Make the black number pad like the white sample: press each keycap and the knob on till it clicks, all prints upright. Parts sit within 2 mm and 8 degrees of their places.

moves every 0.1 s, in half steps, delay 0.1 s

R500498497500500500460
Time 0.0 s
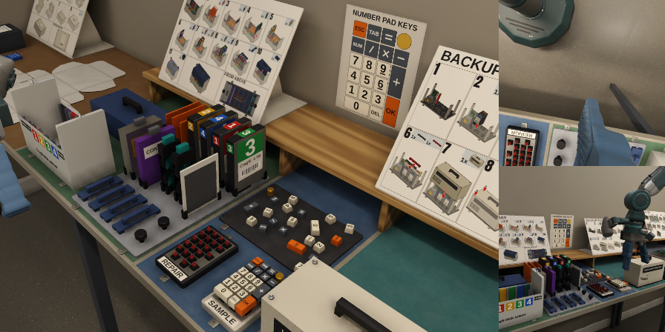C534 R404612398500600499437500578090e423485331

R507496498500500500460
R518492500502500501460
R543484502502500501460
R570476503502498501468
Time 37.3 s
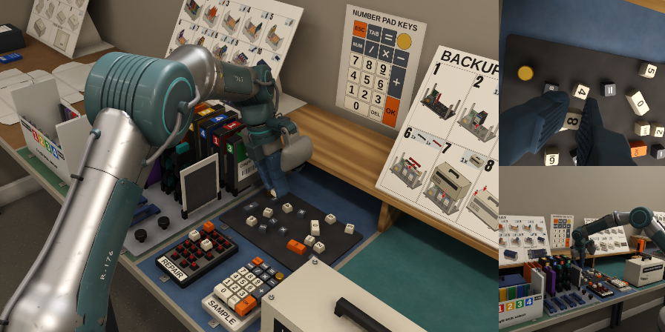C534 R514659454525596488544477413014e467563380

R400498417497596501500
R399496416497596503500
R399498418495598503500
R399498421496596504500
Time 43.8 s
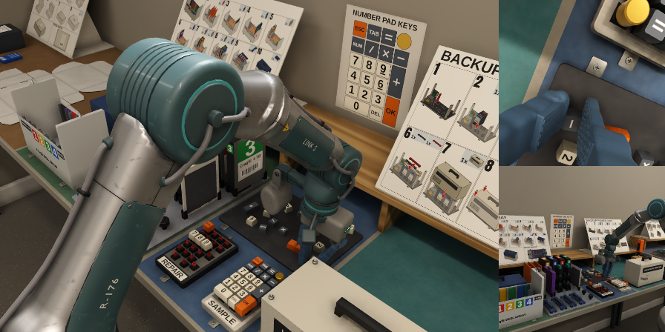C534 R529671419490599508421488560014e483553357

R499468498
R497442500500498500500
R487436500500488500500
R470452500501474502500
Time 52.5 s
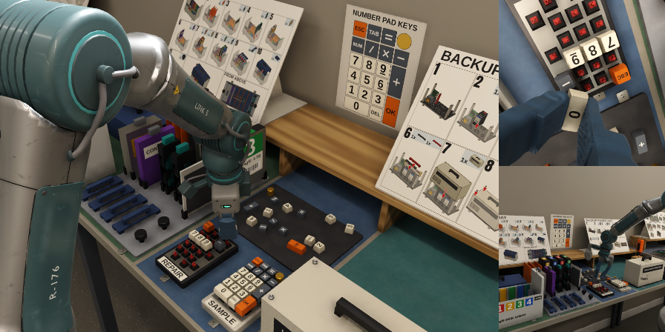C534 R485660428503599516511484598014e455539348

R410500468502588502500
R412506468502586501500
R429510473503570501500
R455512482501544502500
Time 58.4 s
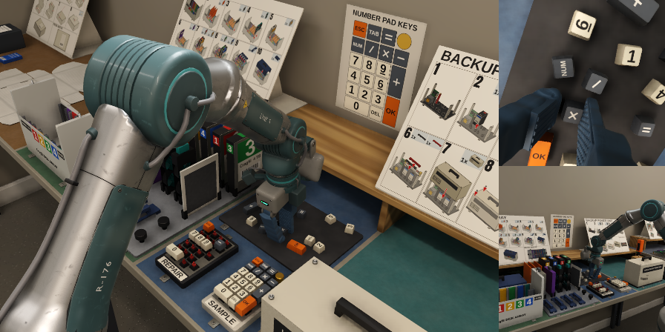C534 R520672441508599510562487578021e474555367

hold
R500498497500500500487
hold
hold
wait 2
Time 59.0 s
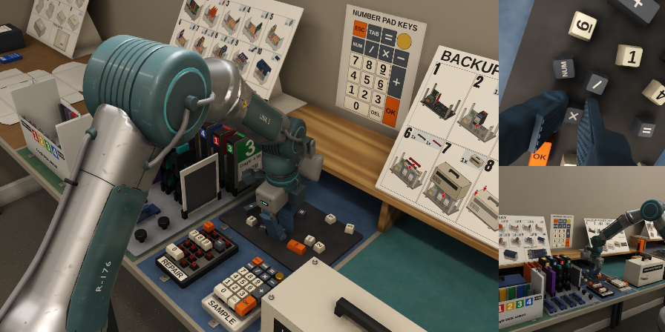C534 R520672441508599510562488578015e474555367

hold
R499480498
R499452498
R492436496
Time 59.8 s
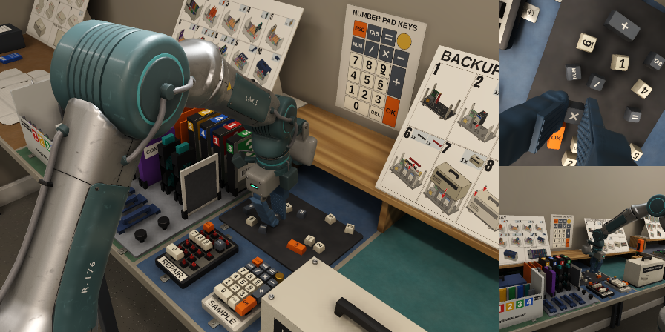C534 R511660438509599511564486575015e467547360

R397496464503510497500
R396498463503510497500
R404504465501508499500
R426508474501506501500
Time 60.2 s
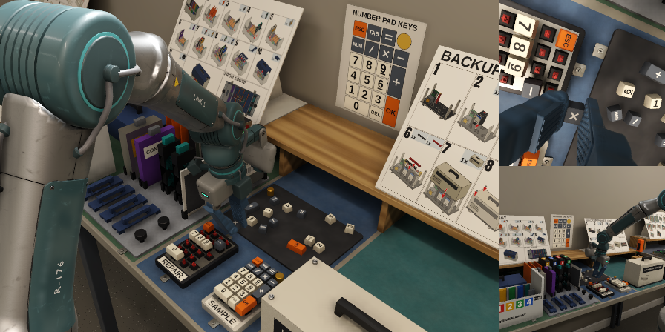C534 R491660431513598512569482571015e456541352

R455510482501504501500
R479508490
hold
hold
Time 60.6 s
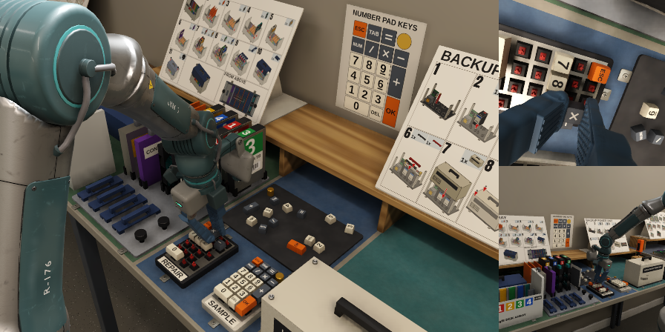C534 R484663429513598513570482569015e453540351

R500496497
R500496497500502500500
hold
R500498497500500500500
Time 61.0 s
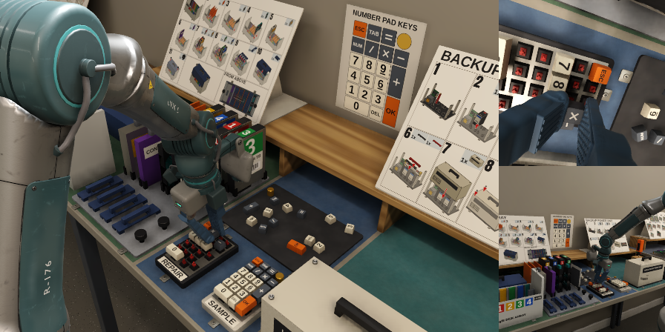C534 R484662429513598512571482569015e453540351

R500500497
R500504497
R500506497
R500508497
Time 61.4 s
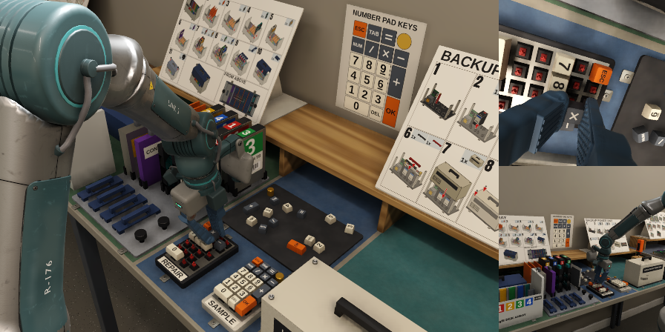C534 R485664429513598512570483569015e454540352

R500506497
R500504497
R500500497500500500510
R500498497500500500503
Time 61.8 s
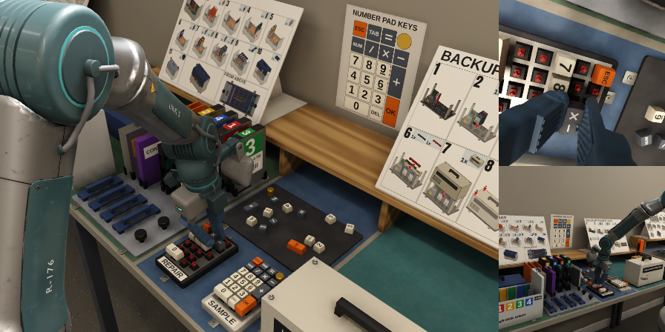C534 R485665429512598512570483569015e454541352

hold
hold
hold
hold
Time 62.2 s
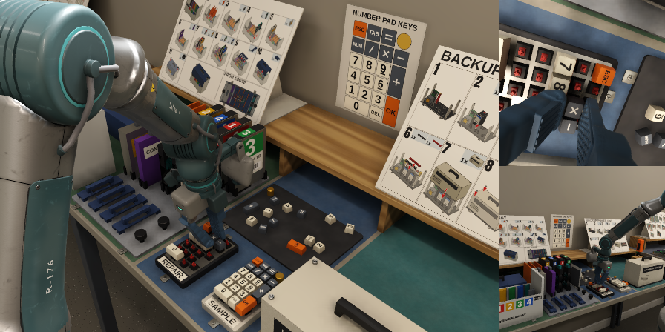C534 R485664429512599512570483569017e454540352

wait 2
R500492497492502509500
R499486496484502516500
R491488492485500516500
R486494483489500511500
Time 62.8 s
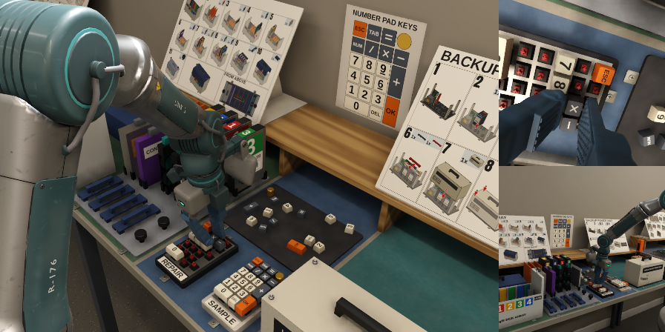C534 R484663428506600505572493569018e456542354

R487500485
R494506492
R500516497
R500524497
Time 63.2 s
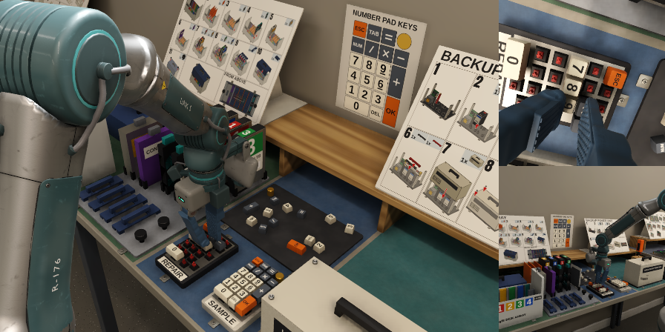C534 R482664427502600502572497569018e456542355

R500526497499500501500
hold
hold
hold
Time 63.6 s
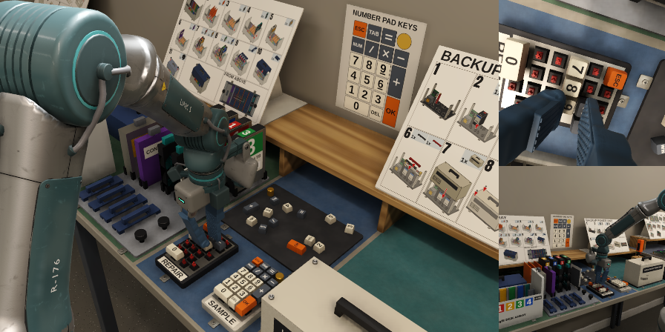C534 R482664427502600502572498569018e456542356

R500506497
R501488499500498500503
R516478504501490499500
R534472511501478496500
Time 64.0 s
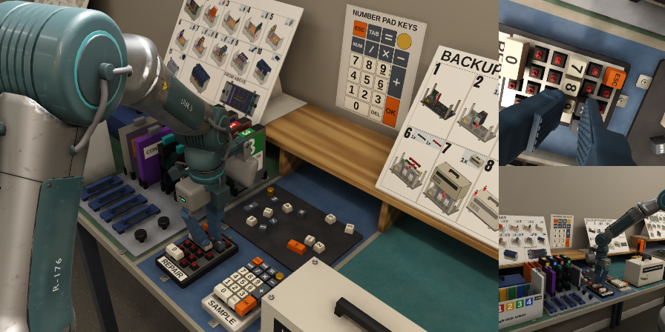C534 R483662427502600501570498571018e456542355

R566482522502458493500
R593492536502440490500
R612498544506430488500
R616496547509426488500
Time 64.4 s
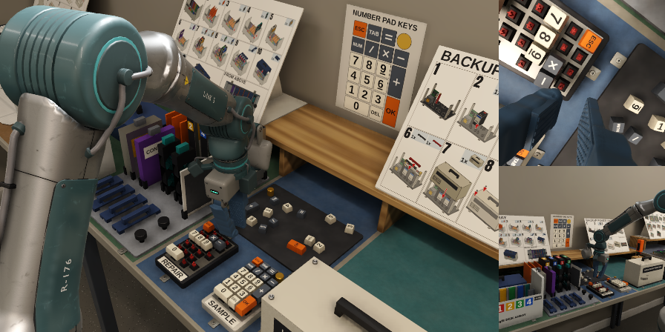C534 R501660434506600505538493592021e463546359

R617496547510424487500
R618496547510424489500
R617498548511426491500
R615500547514428492500
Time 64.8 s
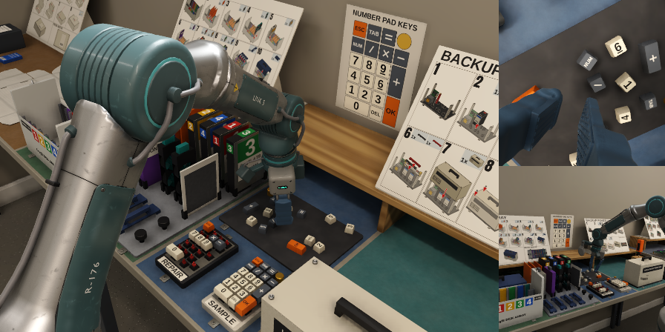C534 R524660445507599516485486598021e475553364

R607508544513432494500
R595516539512438495500
R565522526510456497500
R535520514507476499500
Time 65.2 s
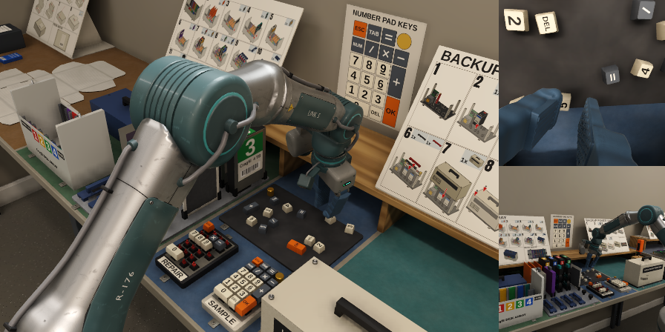C534 R544663453500597525446479581021e488564369

R511510505
R502502501501498498500
hold
hold
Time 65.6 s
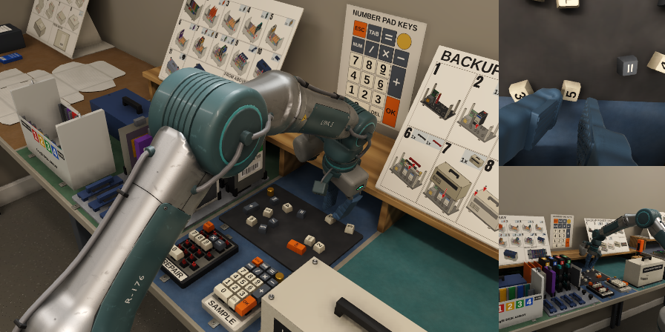C534 R545665454500596526442478579021e489566370

R499510497
R498520496
R498526496
R499522497
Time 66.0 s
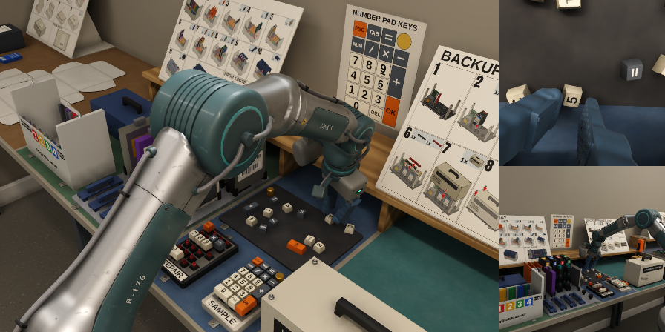C534 R545669453500596526443478579021e490567370

R499512497
R501502496501500498488
hold
hold
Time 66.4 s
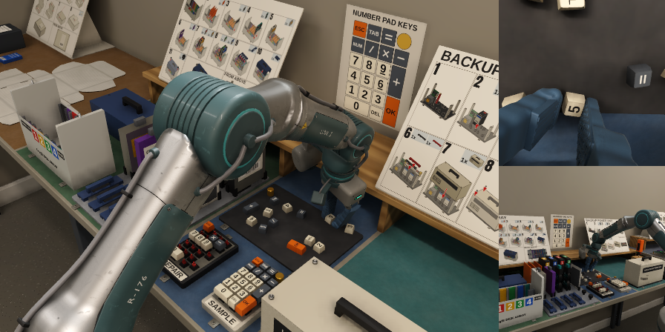C534 R545671453501596527442478579019e490567370

hold
hold
hold
R499494497
R499470497
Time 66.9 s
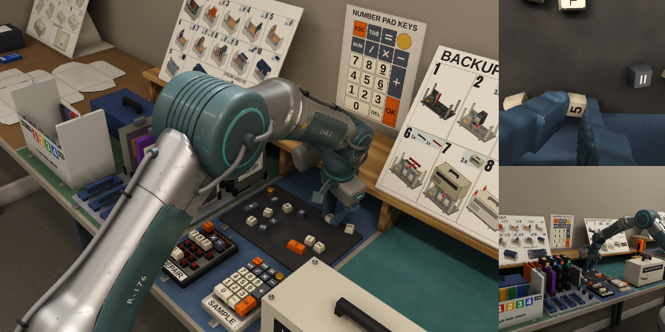C534 R545670453501596527442479579014e490567370

R497444498500498500500
R483438493500490500500
R463452487502478501500
R433474474500458503500
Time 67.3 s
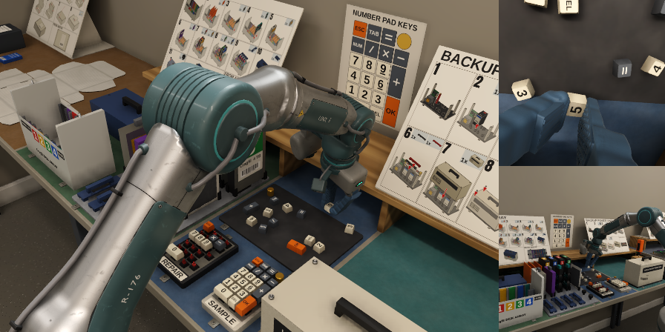C534 R542660452499596527437478574014e487562367

R406488464500440503500
R387498457500428503500
R381498454500424503500
R378498454499422503500
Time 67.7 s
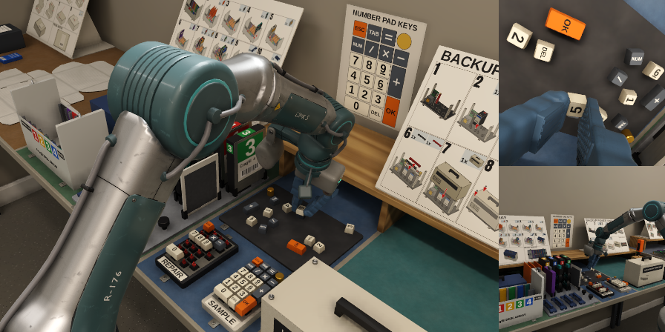C534 R521659444486596524410477537014e479554362

R379498452499422503500
R379498451497422505500
R379498452497422505500
R379498452498422504500
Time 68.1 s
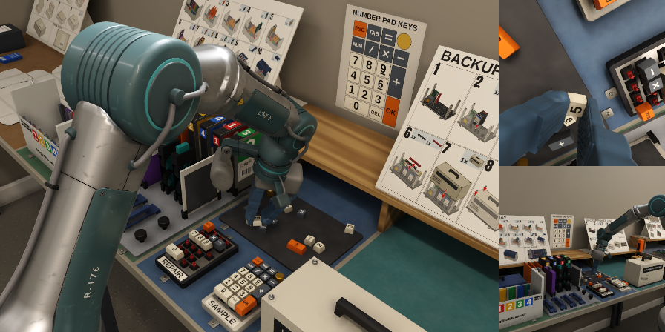C534 R496660435474596512404476485014e470548359

R381498452498422504500
R390502453497428503500
R405506458497436503500
R433508471499454502500
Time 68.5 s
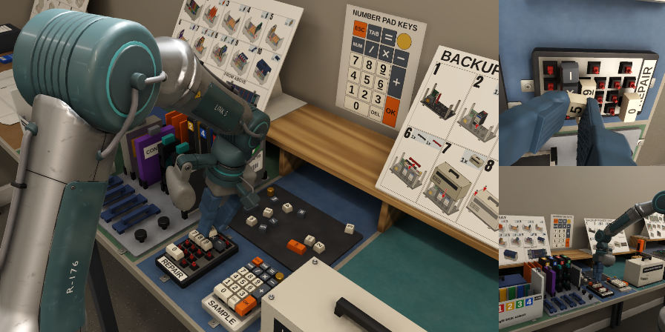C534 R474660426470595497424474441014e461545358

R463508483499474502500
R486504491499490502500
hold
hold
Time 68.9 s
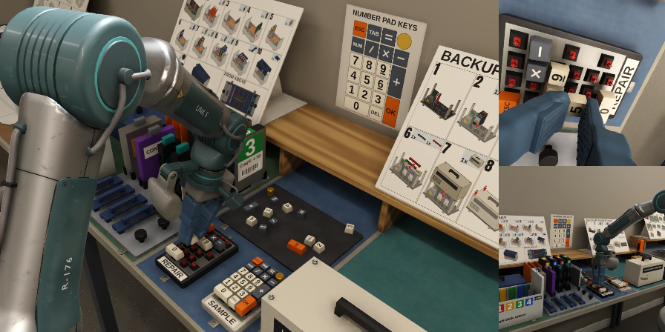C534 R469662424470595492432473432014e460545358

R500498497503498500500
R503500497503496500500
R503504497
R503508497
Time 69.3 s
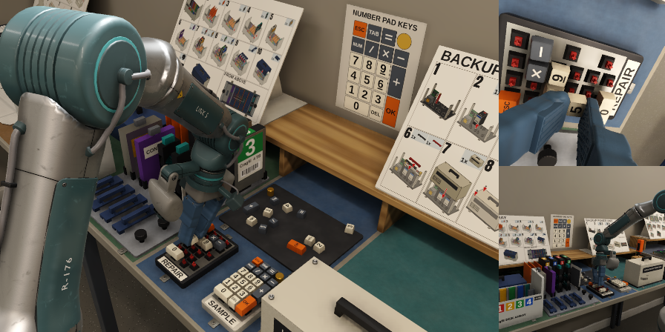C534 R470662424470595493433474430014e460545358

R500506497
R500502497500500500510
R500498497500500500504
hold
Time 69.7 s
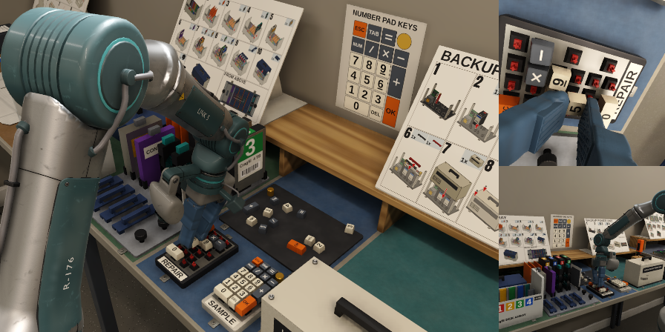C534 R469663423470595493433474431021e460545358

hold
R500504500
hold
hold
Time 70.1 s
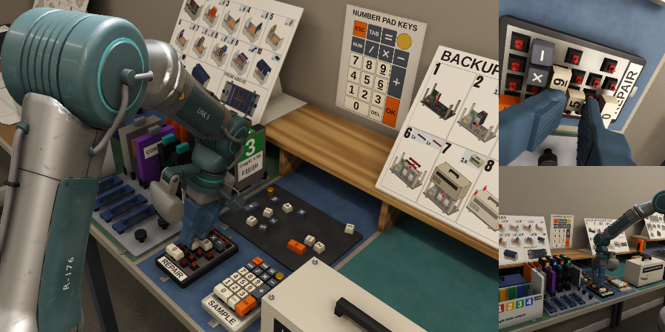C534 R470663424470595493433474431017e460545359

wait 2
R499496499507498481500
R500490500513496463500
R506490506512496459500
R514494511506496466500
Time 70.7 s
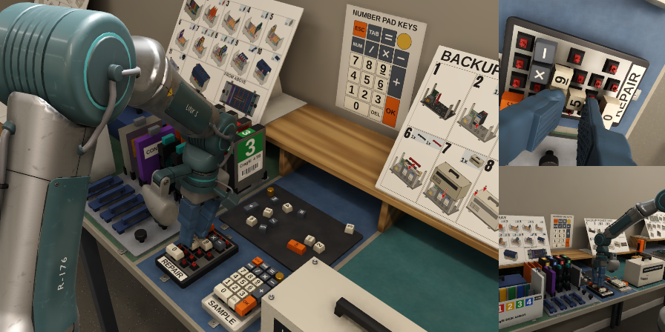C534 R470663424486599498431489429018e454541354

R514504512502498479500
R504508504
R500516497
R499522496
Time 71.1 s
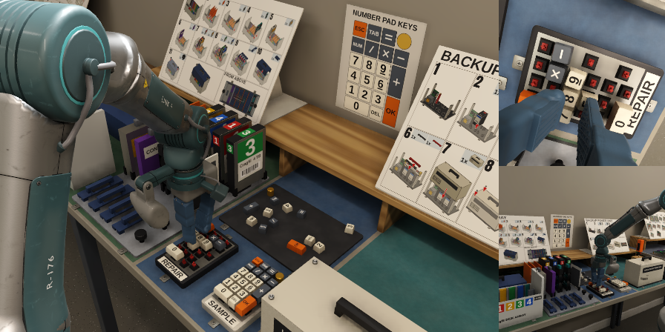C534 R472664426499600499431499428018e452541355

R500522497
hold
hold
hold
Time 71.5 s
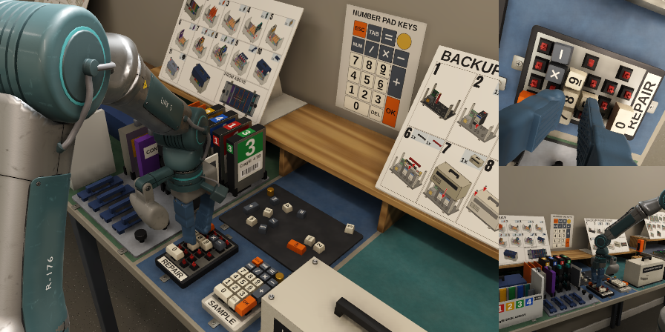C534 R472664426500600499431499428018e453542355

R500502497
R501486499500502500503
R515474505501512501500
R535470514500526503500
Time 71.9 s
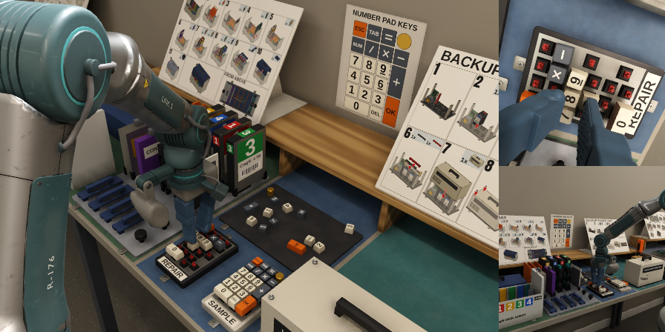C534 R473662427499600499429499430021e453541354

R569482529499550504500
R598494546498572506500
R617498557498584506500
R622498561499588506500
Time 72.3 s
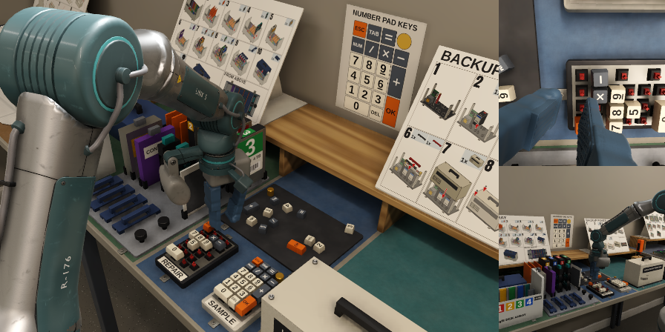C534 R491660436494600498405494469021e462547362

R623498560501590504500
R624500559501590504500
R616510556504584504500
R601522551505574505500
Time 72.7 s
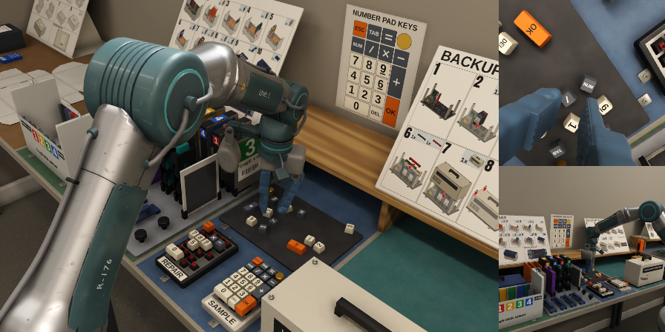C534 R516660448490599503405490530021e477560372

R570528535503550503500
R540526519503528501500
R513514507503512498500
R503504501
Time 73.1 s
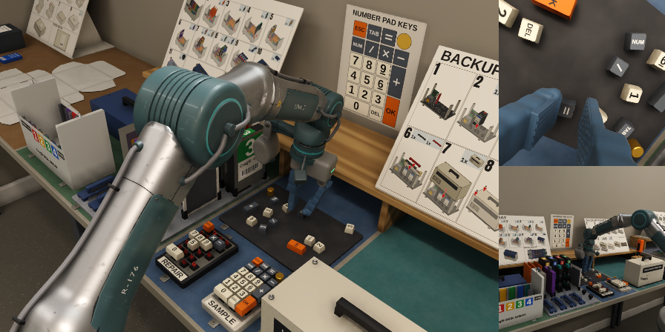C534 R526666454489599506416488554021e484568376

hold
hold
R501508497
R501518497
